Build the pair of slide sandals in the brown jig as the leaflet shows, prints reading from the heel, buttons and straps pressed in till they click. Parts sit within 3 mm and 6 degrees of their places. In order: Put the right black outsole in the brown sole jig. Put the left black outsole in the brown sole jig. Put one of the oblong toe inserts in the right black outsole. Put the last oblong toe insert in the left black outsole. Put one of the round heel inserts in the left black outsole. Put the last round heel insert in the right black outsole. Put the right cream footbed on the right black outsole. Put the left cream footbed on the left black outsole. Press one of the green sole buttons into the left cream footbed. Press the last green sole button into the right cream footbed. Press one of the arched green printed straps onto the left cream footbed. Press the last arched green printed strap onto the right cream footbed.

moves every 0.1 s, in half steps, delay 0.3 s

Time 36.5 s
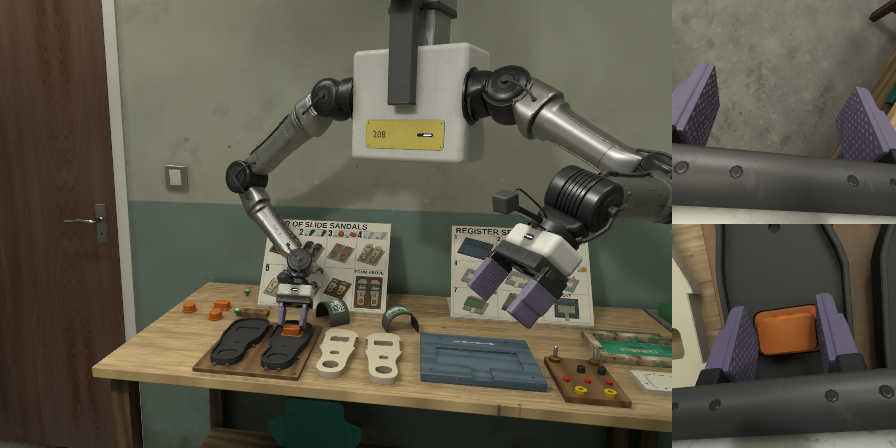C511 R472631569491580440401500515047e432537634 L555556408438577486478500598094e644523469

hold
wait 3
R500474500
R495450504502502499500
R472444526505518496500
R448456550509534495497
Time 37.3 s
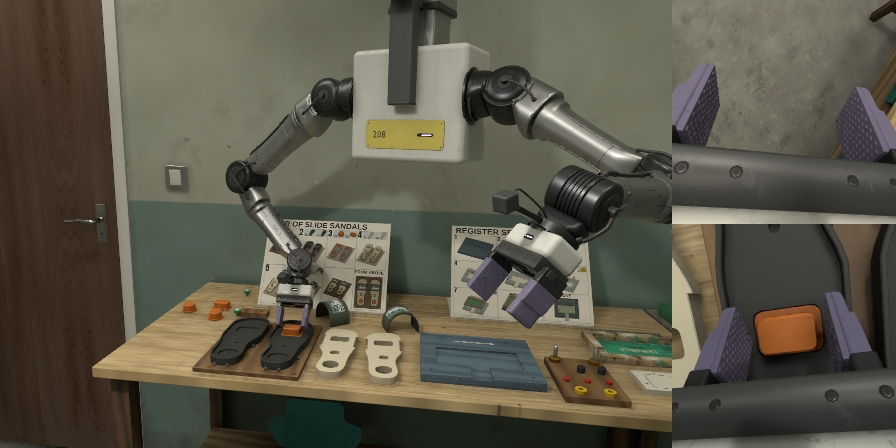C511 R472631569491580440401500515059e432537634 L555556408438577486478500598094e644523469

R430478569512548493500
R420498577512554493500
R415508580512558496500
R416512585510558497500
R418510583507558500500
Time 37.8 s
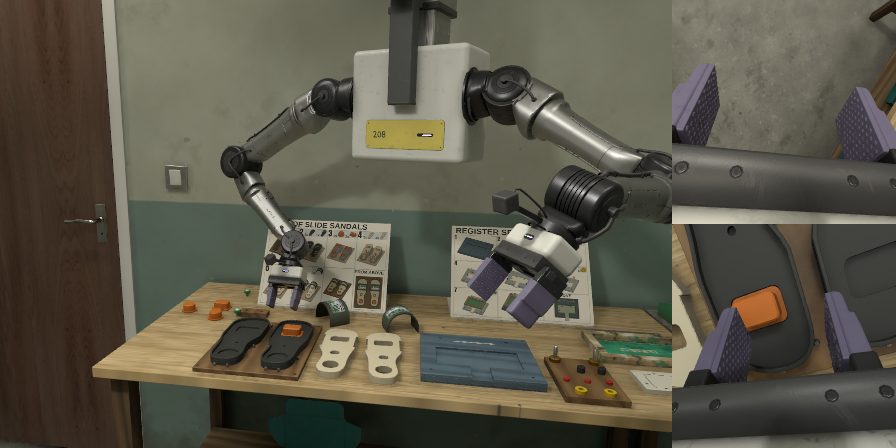C511 R462620578482584449407502536056e427525641 L555556408438577486479500598094e644523469

R415508583505560504497
R417508582504560505500
R418508583502560506500
R416508585502558509500
R416508585500558513500
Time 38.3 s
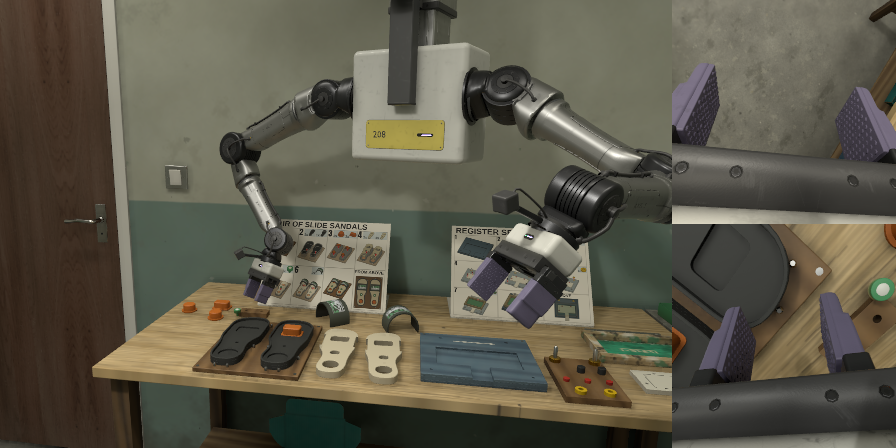C511 R440623600461588471439499579053e425515647 L555556408438577486478500598094e644523469

R418506583497558515500
R421506581495556516497
R431504571497548515500e498500497
R447504556498536514500
R470502530499520508500
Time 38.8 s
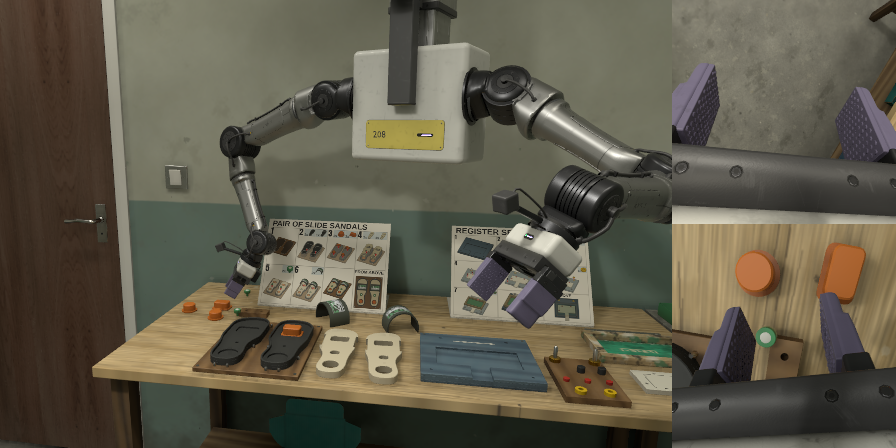C511 R417625623445583497490497599053e425511650 L555556408438577486478500598094e644523469

R491500512
hold
R502500499500500500500
hold
hold
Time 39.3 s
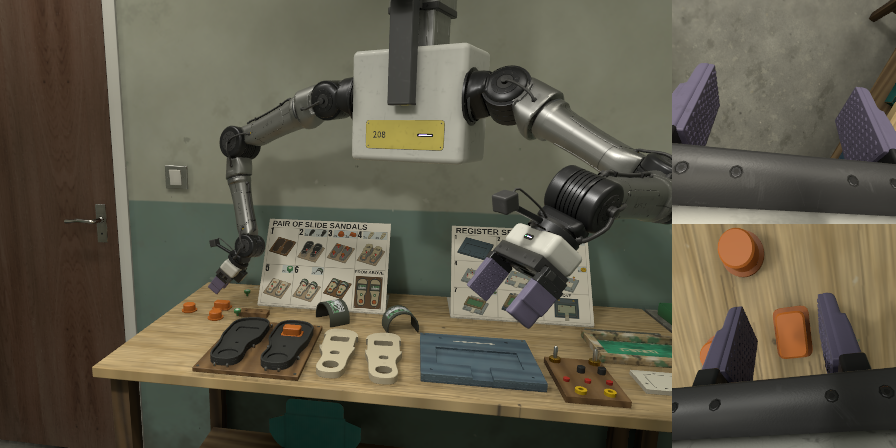C511 R406626635438578511518500598050e425511650 L555556408438577486478500598094e644523469

hold
R502520499
R506540498500502500500
R508550497
R503546498
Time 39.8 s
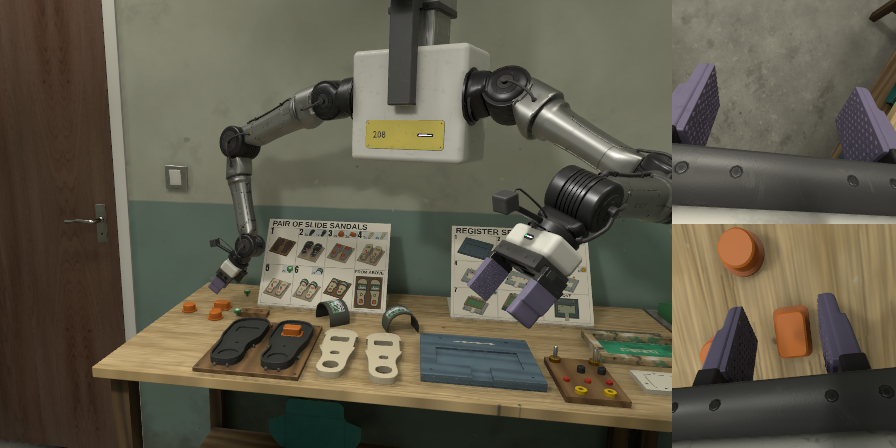C511 R406626635438578511518500598050e425511650 L555556408438577486478500598094e644523469

R500528500
hold
hold
R498500501500500500470
hold
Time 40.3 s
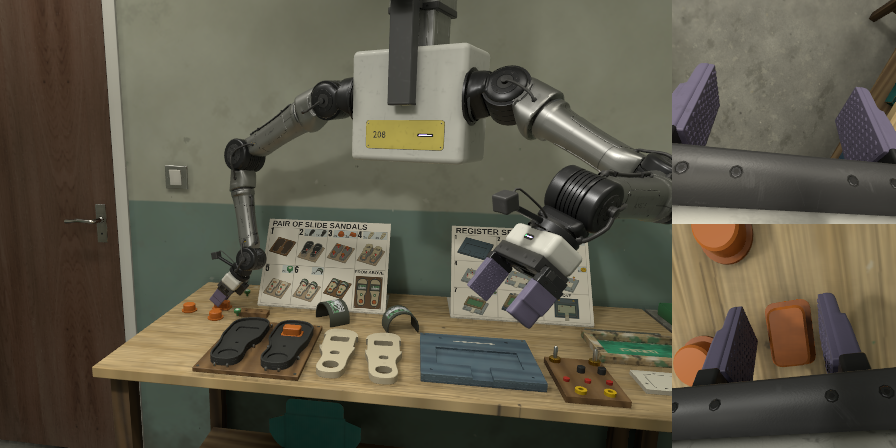C511 R407636634438578512519500598050e429521648 L555556408438577486478500598094e644523469

hold
hold
hold
hold
hold
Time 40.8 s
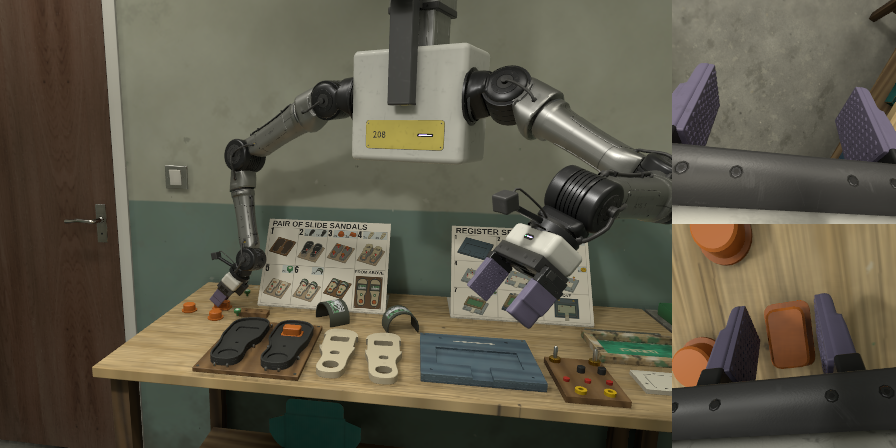C511 R406636635438578512519500598041e429521648 L555556408438577486478500598094e644523469

hold
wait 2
R502474499
R505450494
R516448465
R534462433500498500500
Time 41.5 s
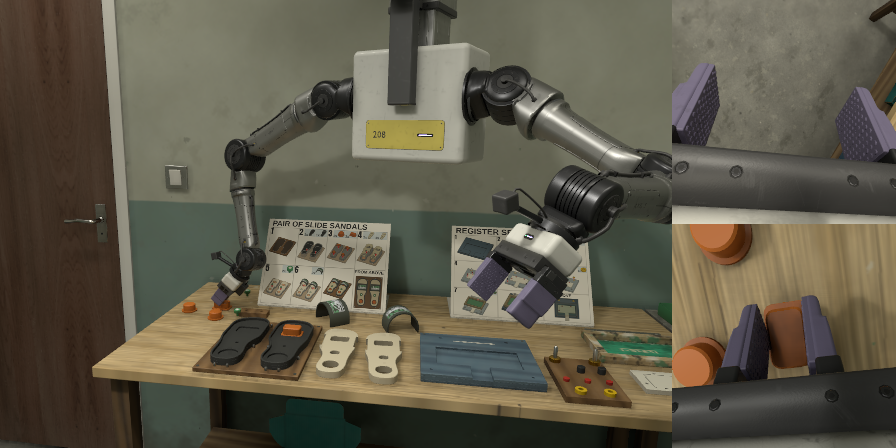C511 R407636635438578512519500598029e429521648 L555556408438577486478500598094e644523469

R547480411
R550490404
R550496401500498500500
R550496401
R551496403500498500500
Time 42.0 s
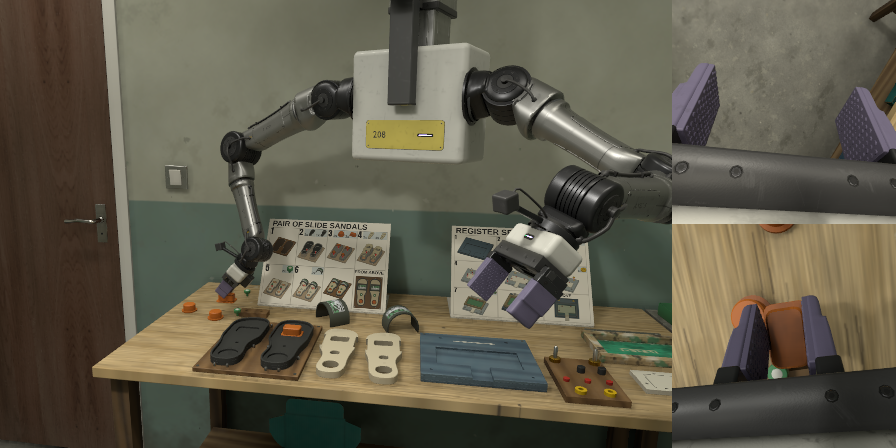C511 R414625620438578511518500598029e426515648 L555556408438577486478500598094e644523469

R551496403500498500500
R550496401e513554455
R550496404498498501500e515552451
R544496416
R535498438500498500500
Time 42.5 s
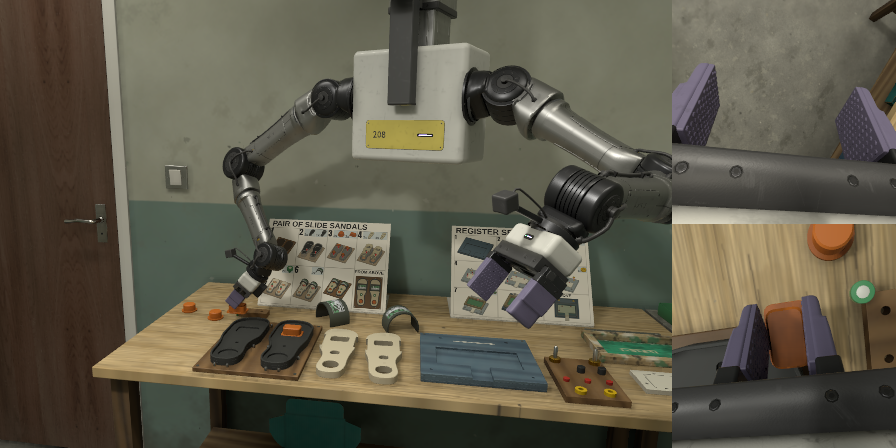C511 R428624594438578510516500599029e429528640 L555556408438577486478500598094e644523469

R519498465
hold
hold
hold
hold
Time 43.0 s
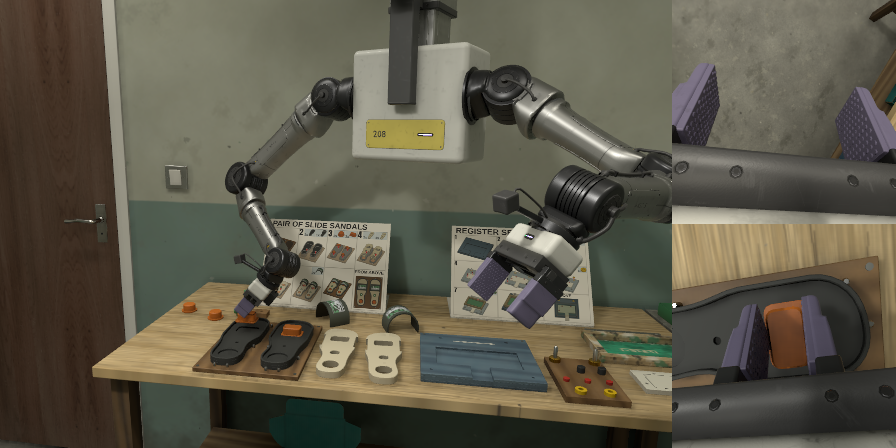C511 R437623577437578509515500599029e433539630 L555556408438577486478500598094e644523469

hold
R500508500
R500518500
R503528500
R504530499
R502528499
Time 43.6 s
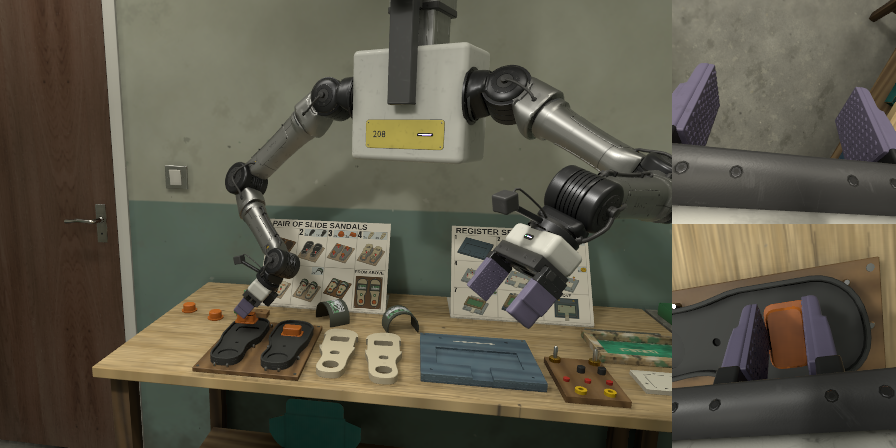C511 R436625577437577509515500599029e433539630 L555556408438577486478500598094e644523469

R500522500
R500512500
R500504500
hold
hold
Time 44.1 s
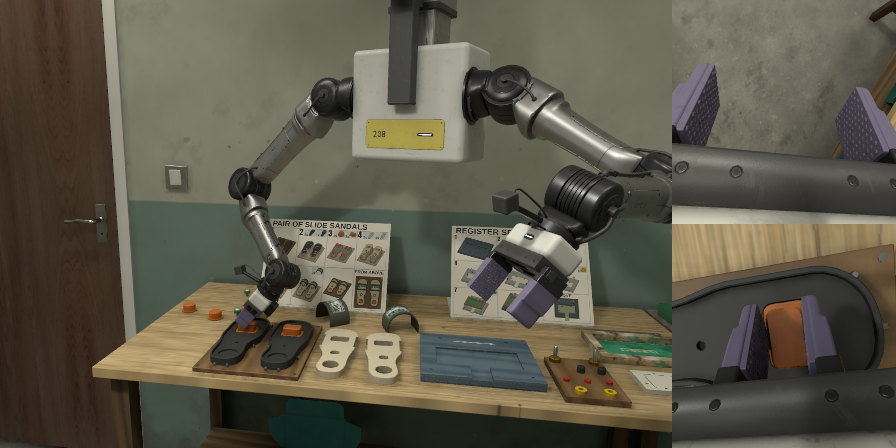C511 R437631577437577509515500599029e436543628 L555556408438577486478500598094e644523469

R500500500
hold
hold
hold
R500500500500500500512
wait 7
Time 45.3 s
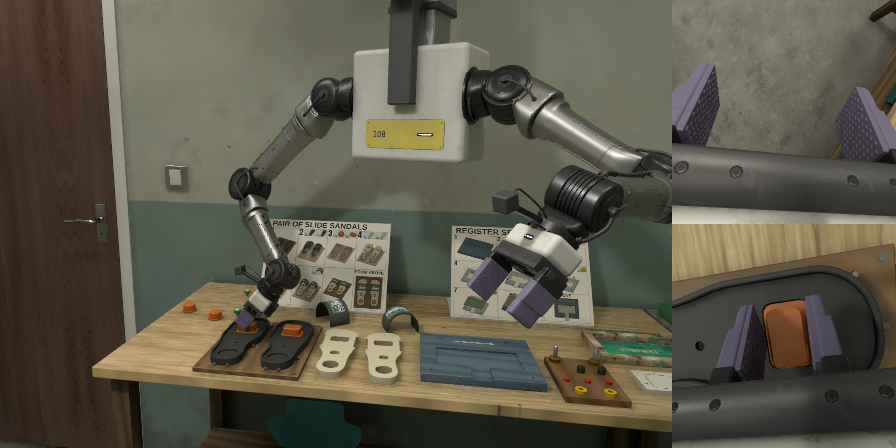C511 R437631577438578509515500599038e436543628 L555556408438577486478500598094e644523469

R498480501
R495462506500502500504
R473464531500506500500
R453478557500512500507
R439490572500514500500
R436500574501516502509
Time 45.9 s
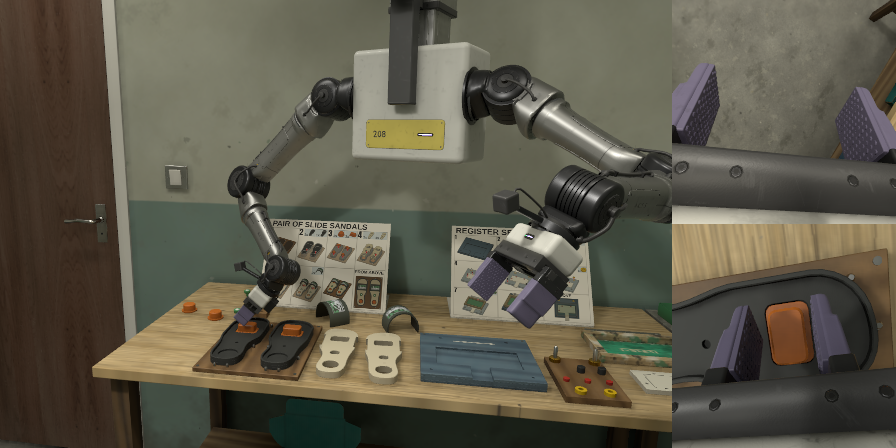C511 R437627578438578509515500599041e434541629 L555556408438577486478500598094e644523469

R436504574501516502500
R439504575501516502504
R437502576501516502500
R441502574501516502500
R448500560500512500500
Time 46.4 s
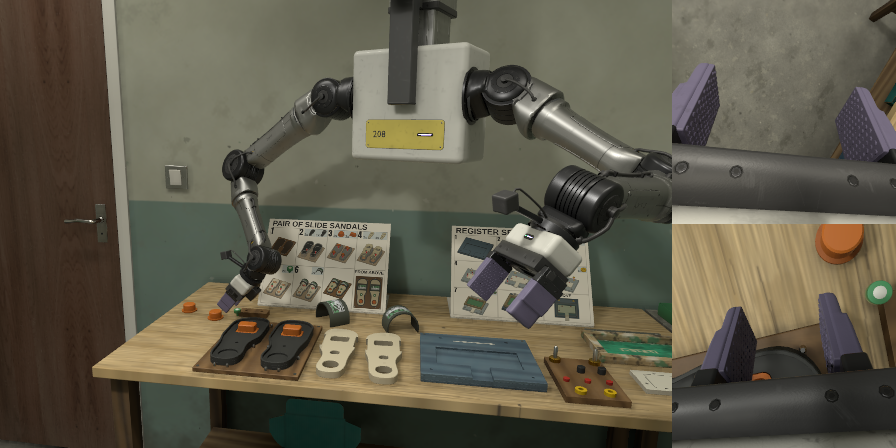C511 R422625595439577518528500596051e429529638 L555556408438577486478500598094e644523469

R463500546500510500500
R480500526
R493502508
hold
hold
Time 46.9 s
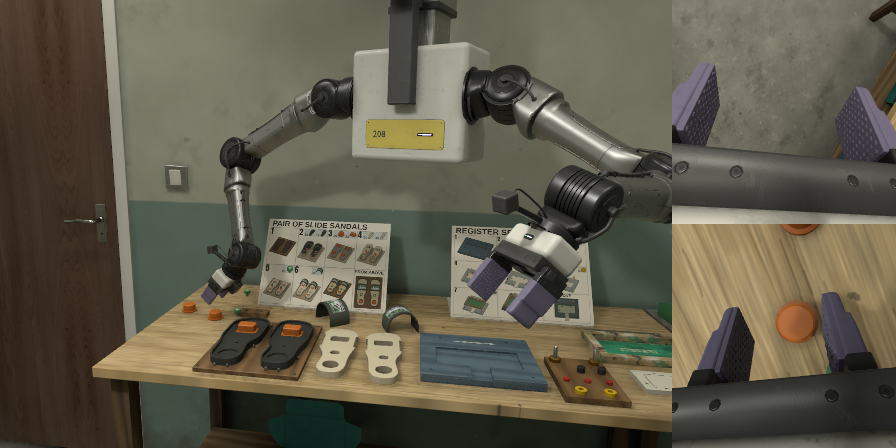C511 R407625613441576526540500592055e426521643 L555556408438577486478500598094e644523469

R500518500
R503538500
R504550499
R502548499
R500528500
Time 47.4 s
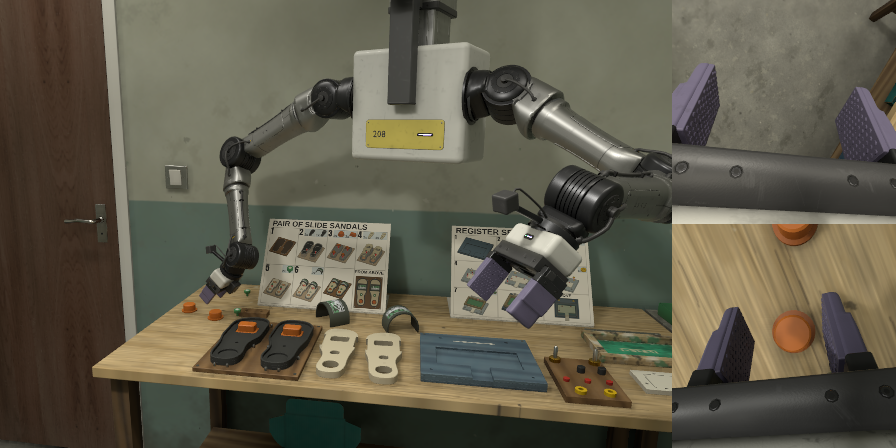C511 R406627614441576526540500592055e426522643 L554556408438577486478500598094e644523469

R500508500
hold
R500500500500500500471
R500500500
hold
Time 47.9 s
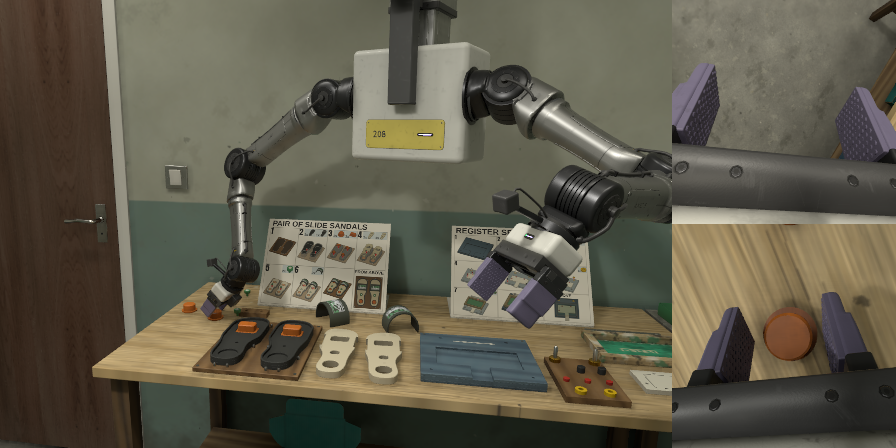C511 R407636614441576526540500592055e430529641 L555556408438577486478500598094e644523469

hold
hold
hold
hold
hold
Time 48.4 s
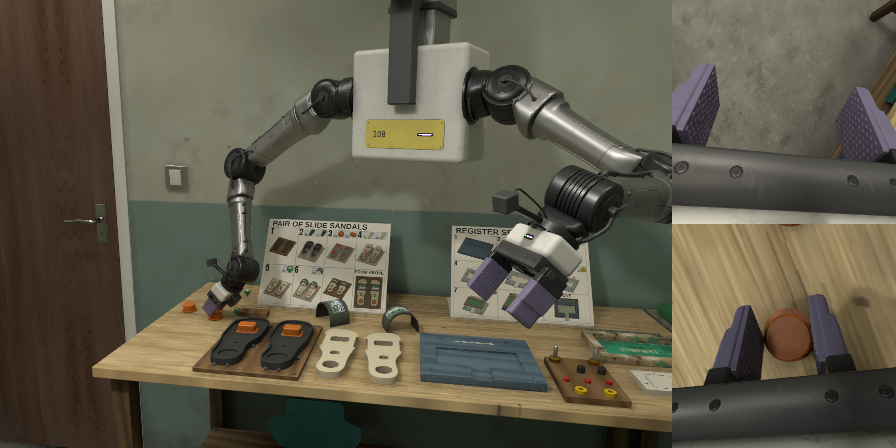C511 R406636614441576526540500592036e430529641 L555556408438577486478500598094e644523469

R500474500
R504450492500498500500
R511448461500488500500
R523462424500478500500
R533480399500472500500
R537492394500468500500e500530464
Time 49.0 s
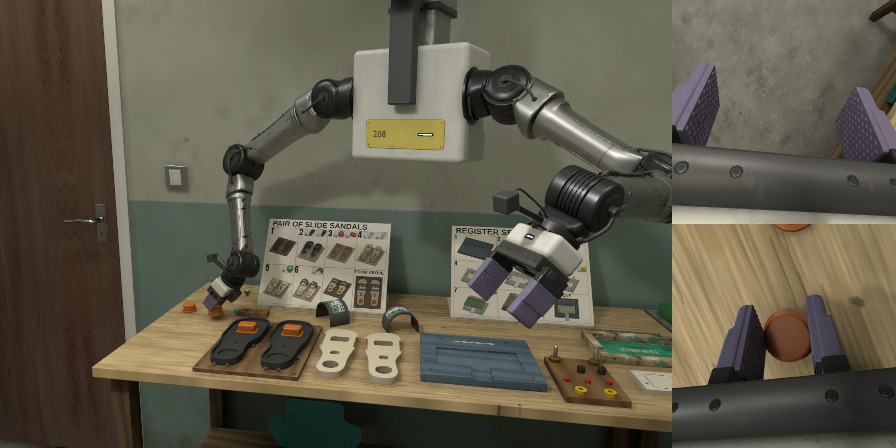C511 R407631613441576526540500592034e428525642 L555556408438577486478500598094e644523469

R534496393498468501500
R534496390498468501500
R535496392500468500500
R538496392500466500500
R535496392500468500500
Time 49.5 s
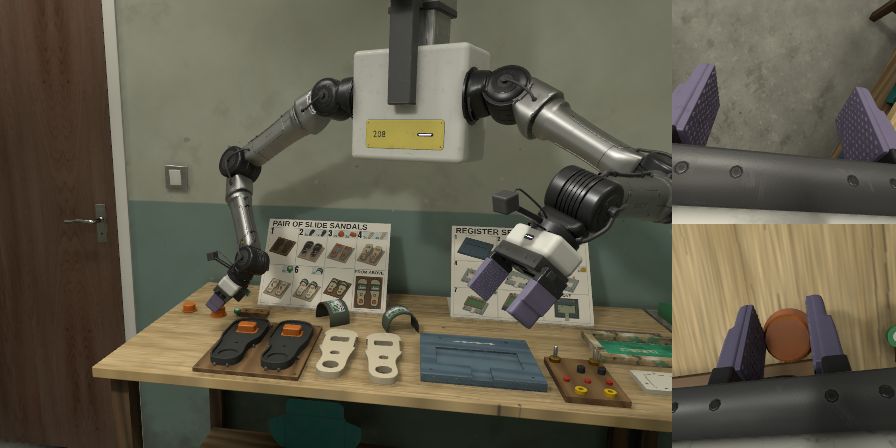C511 R415625588436576510515500599034e427529636 L555556408438577486478500598094e644523469

R537496391500468500500
R537496391500468500500
R536496396500468500500
R532496410499472498500
R523496429499478498500
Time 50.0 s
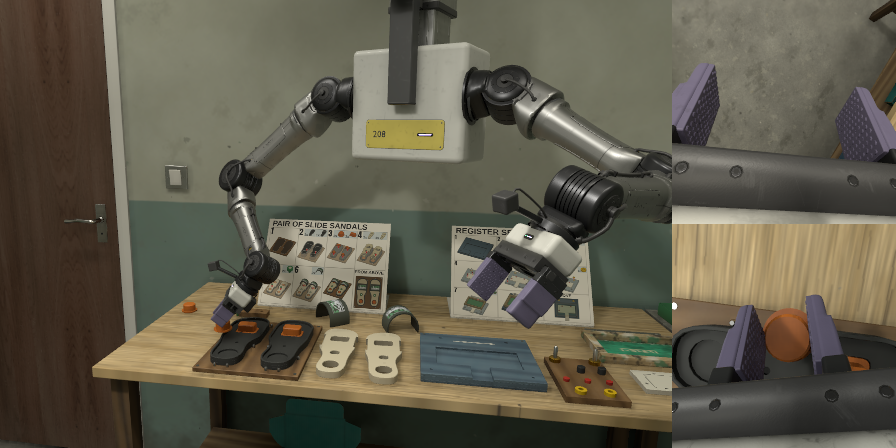C511 R424624559436576491485500599034e430539623 L555556408438577486478500598094e644523469

R514498459498488501500
hold
hold
hold
hold
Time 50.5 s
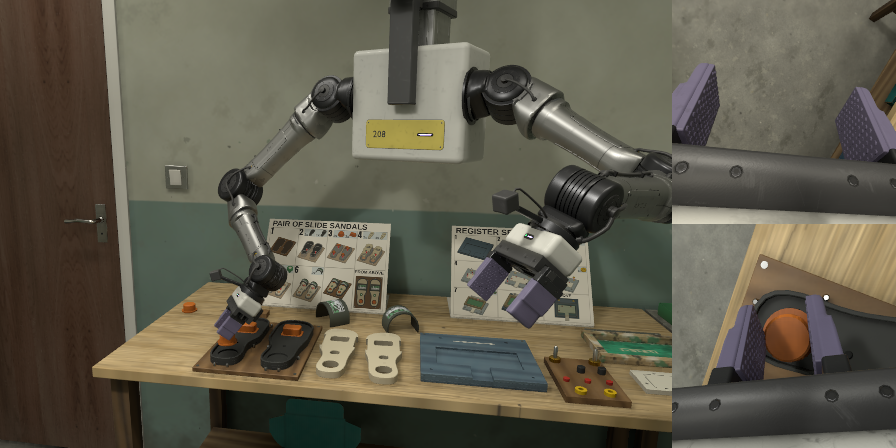C511 R432623538439576477464500593034e432544612 L555556408438577486478500598094e644523469

hold
R500510500
R498518501502500499500
R501526502
R500530500
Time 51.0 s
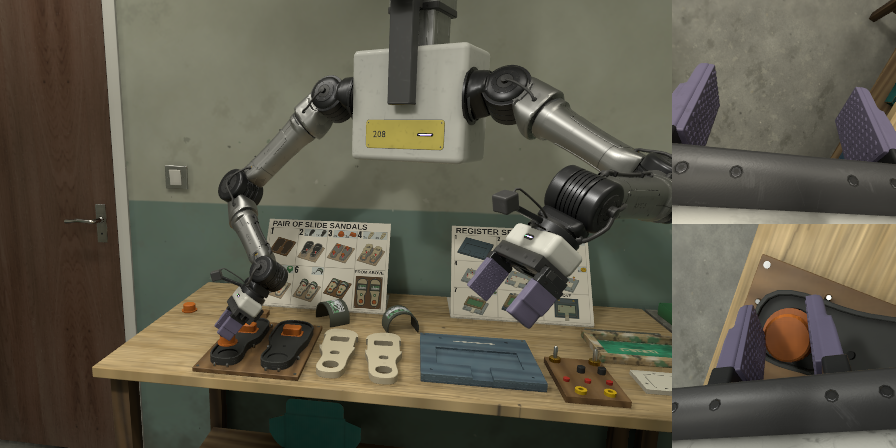C511 R432623538439576476464500593034e432544612 L555556408438577486478500598094e644523469

R500528500
R500522500
R498512501
R500504500
hold
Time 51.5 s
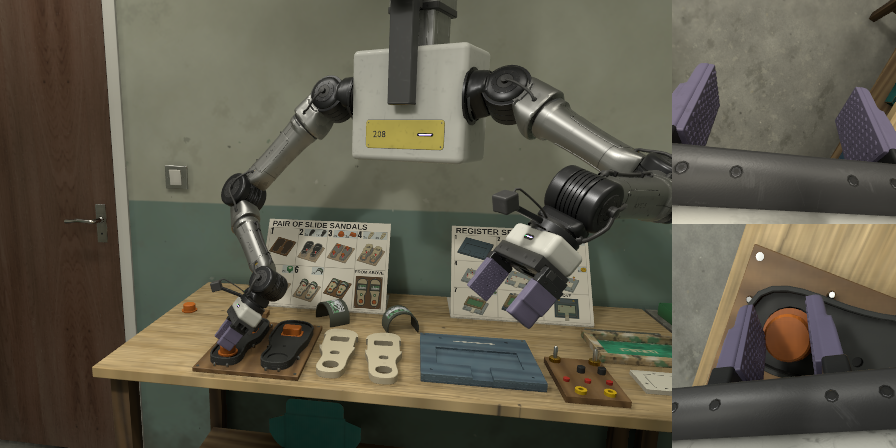C511 R432630538440576477464500593034e434547610 L555556408438577486478500598094e644523469

hold
R500502500500500500512
hold
hold
hold
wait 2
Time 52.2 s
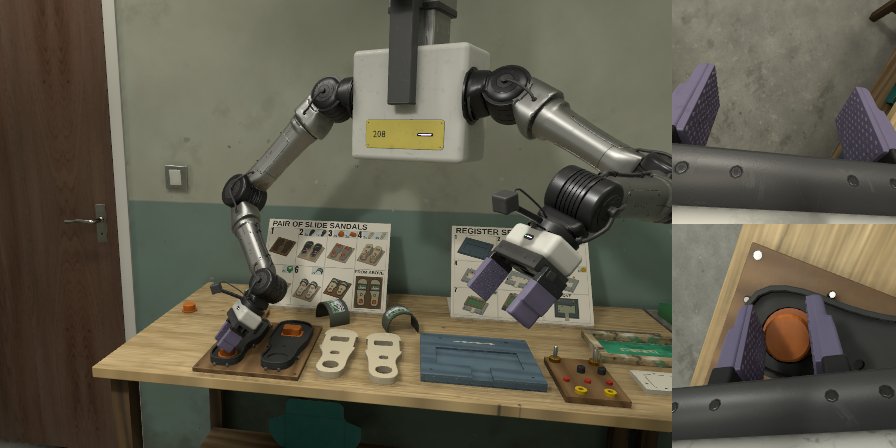C511 R431631538440576477464500593039e435547610 L555556408438577486478500598094e644523469

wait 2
R500474500
R496448505
R482440532500510497500e466460531
R465454562501520494503
R453476587501528494500
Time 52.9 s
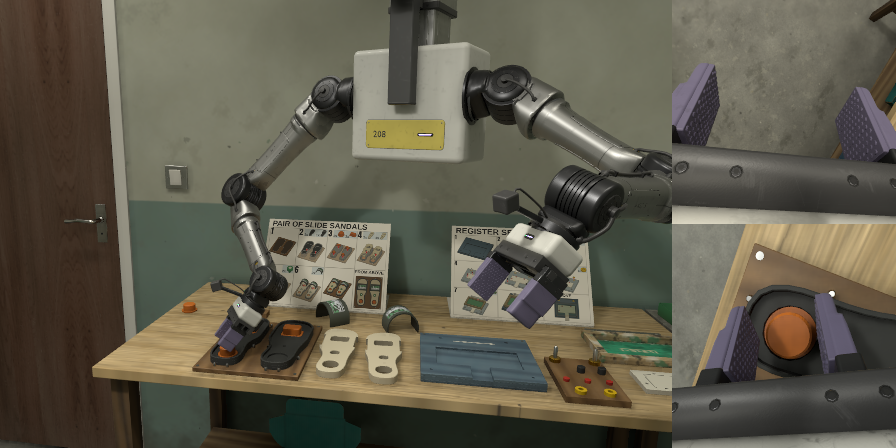C511 R432628538440576477464500593046e434547610 L555556408438577486478500598094e644523469

R447498599501532494500
R447508602501534494500
R446508600500534497500
R446508600502534499500
R445508603502534499503
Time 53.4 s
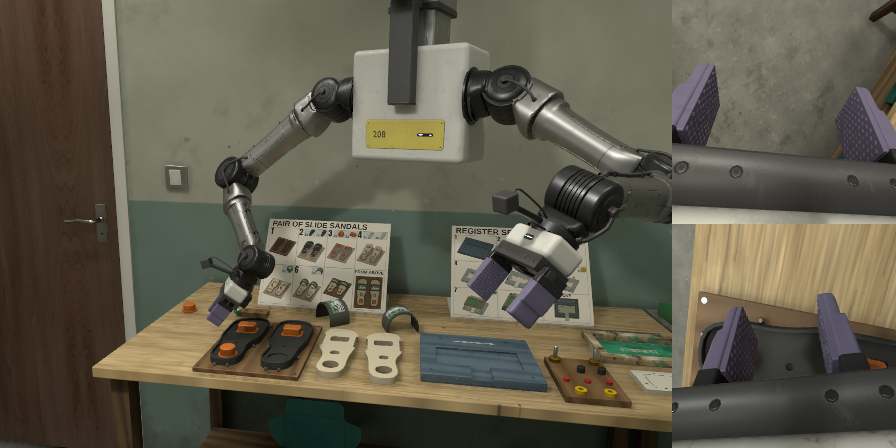C511 R421621558440579490485501599049e427536622 L555556408438577486479500598094e644523469

R445508603502534499500
R445508603502532499500
R447506602501532502500
R447506602502534503500
R447506602502534503500
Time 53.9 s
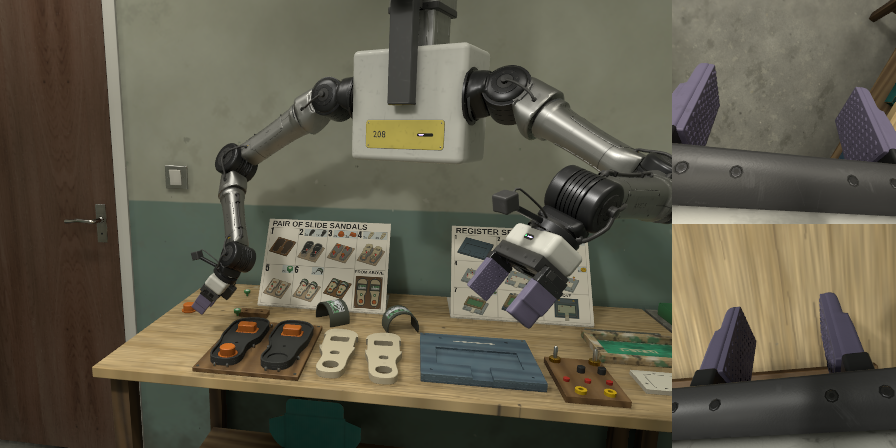C511 R406623585441580510517500599052e425526634 L555556408438577486478500598094e644523469

R446506600502534503504
R447506602504534505500
R450506599502532506500
R455504585502528506500
R464502568502522506500
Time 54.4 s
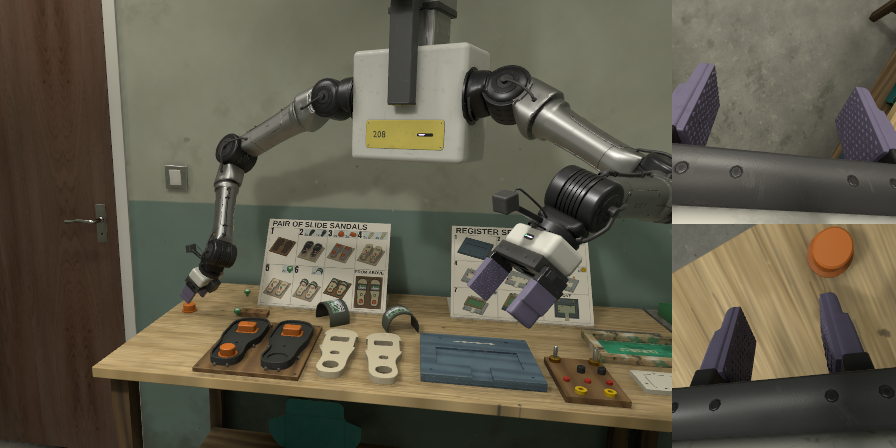C511 R392625613445578529546499589053e424519641 L555556408438577486478500598094e644523469

R481502537502512503500
hold
hold
hold
R499520498
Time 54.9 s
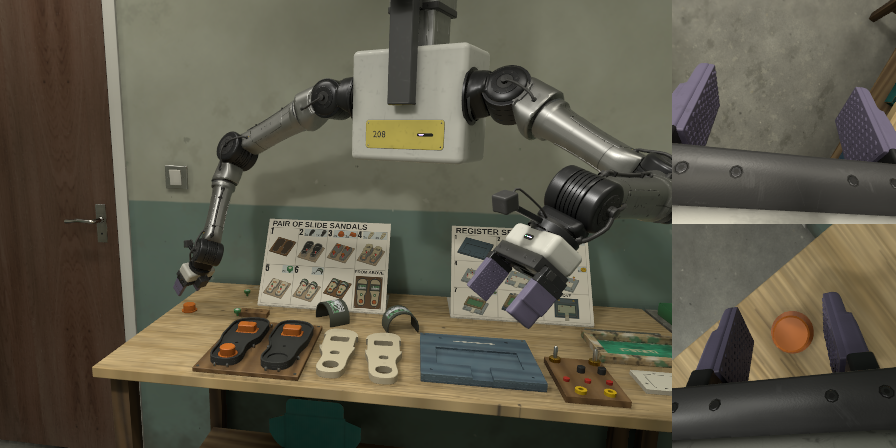C511 R383625630449575541563500578056e424517643 L555556408438577486478500598094e644523469

R500540497
R502550496
R502546499
R500528500
R500510500
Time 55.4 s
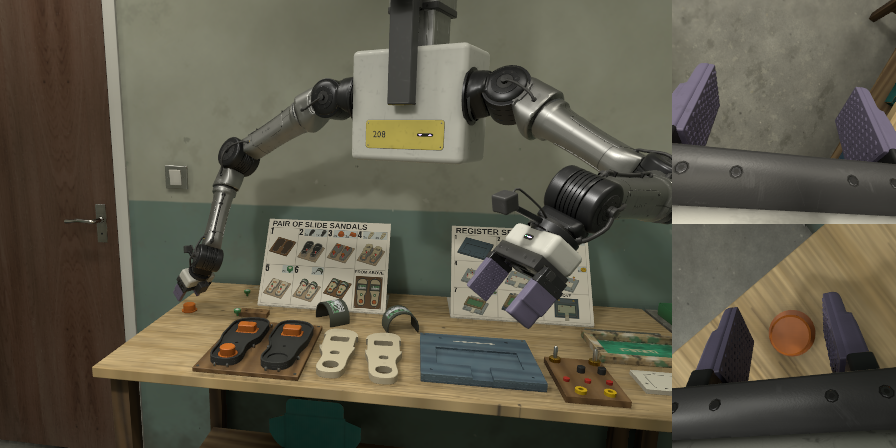C511 R383631630449575541563500578056e425522641 L555556408438577486478500598094e644523469

hold
R500500500500500500470
hold
hold
hold
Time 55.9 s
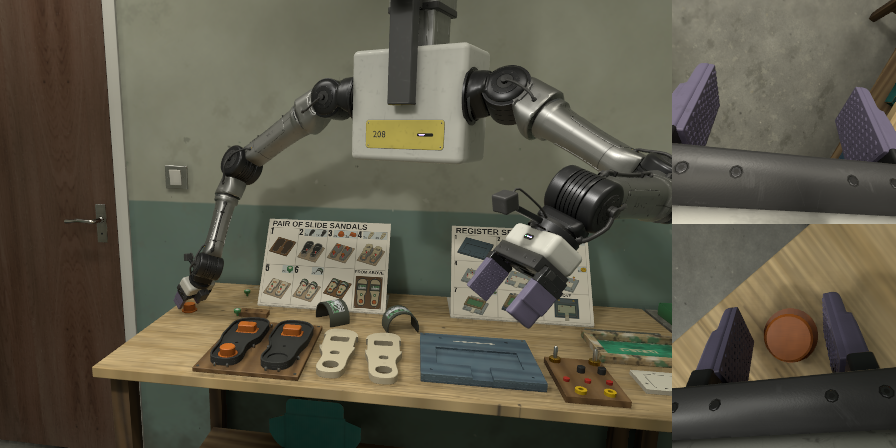C511 R383636630449575541563500578056e428528639 L555556408438577486478500598094e644523469

hold
hold
hold
hold
hold
hold
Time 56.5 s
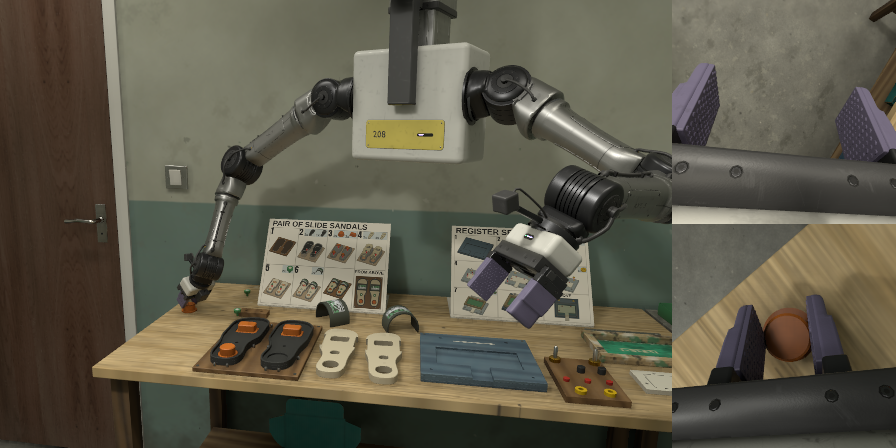C511 R383636630449575541563500578034e428528639 L555556408438577486478500598094e644523469

R500474500500500500490e486474505
R505450494500498500500
R521442471500486500500
R544454443500474500500
R563470424500464500500
R568480415500460500500
R570484413500460500500
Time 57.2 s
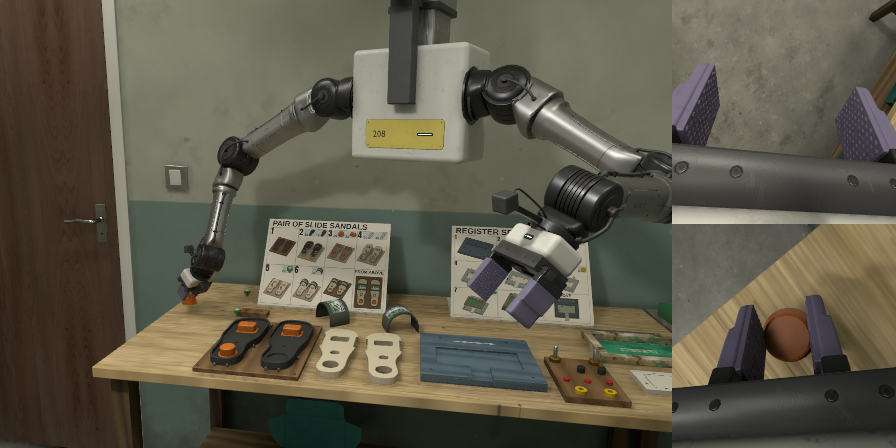C511 R385628627447575539559500581034e425520642 L554556408438577486479500598094e644523469

R570486413500460500500
R571486412500460500500
R570488411498460501500
R570490411497460500500
R571492412499460498500
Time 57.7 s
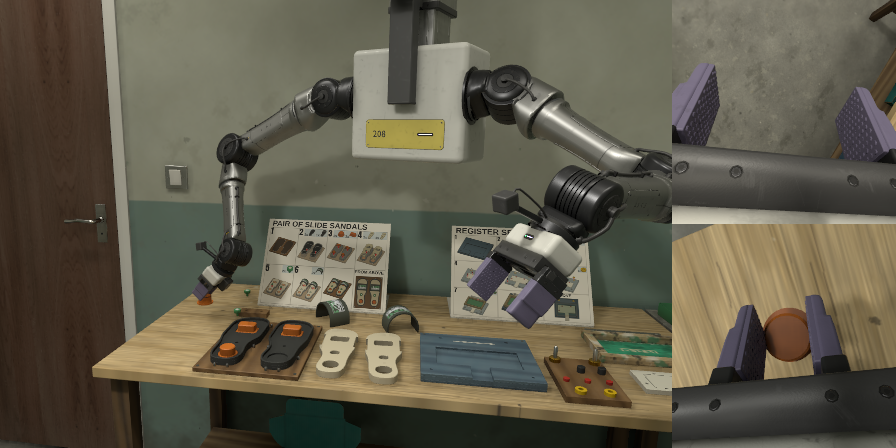C511 R402622605437575519528499596034e424519642 L555556408438577486478500598094e644523469

R572494414500460500500
R572498414500460500500
R574502413500460500500e510540464
R573504411500460500500e511540459
R573506411500460500500e514542459
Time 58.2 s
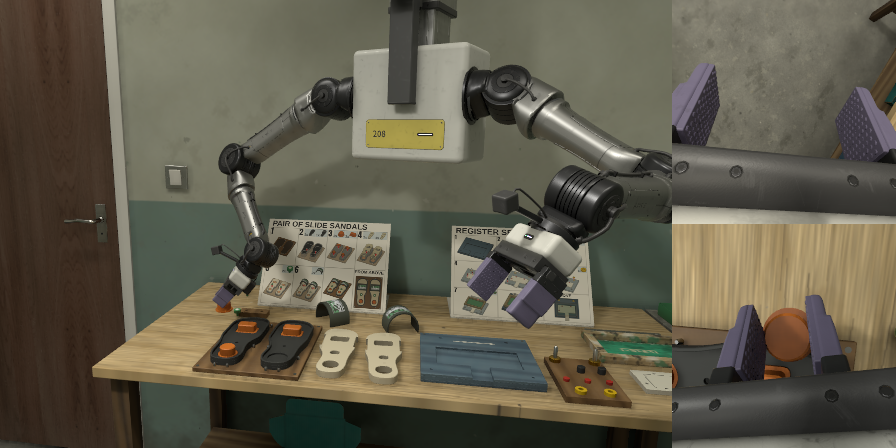C511 R422619582435576494491500600034e427527637 L555556408438577486478500598094e644523469

R575508414500460500500e517542457
R574510415499460498500
R572512414499460498500
R574512413500460500500
R575510417500460500500
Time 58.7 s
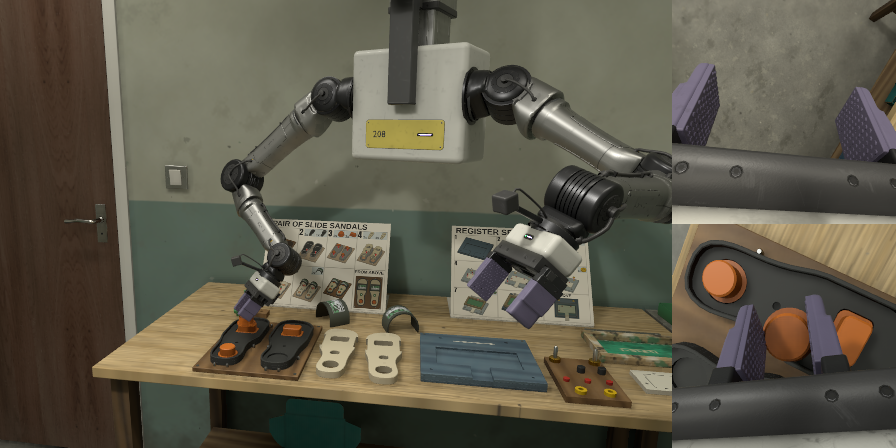C511 R442620558441575471455499589034e430538626 L555556408438577486478500598094e644523469

R565508427500466500500
R550506444499474498500
R528504471499484498500
R508502491
hold
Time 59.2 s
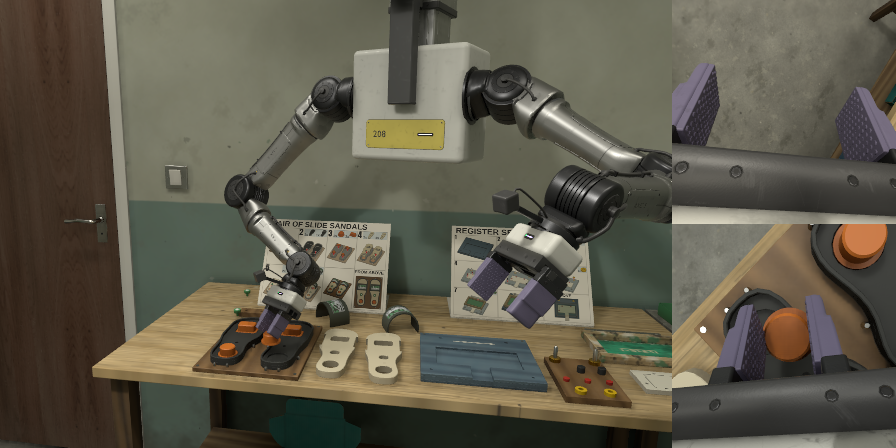C511 R461623536455575452427499568034e436548613 L555556408438577486478500598094e644523469

hold
R500508500
R500516500
R500524500
R498530501
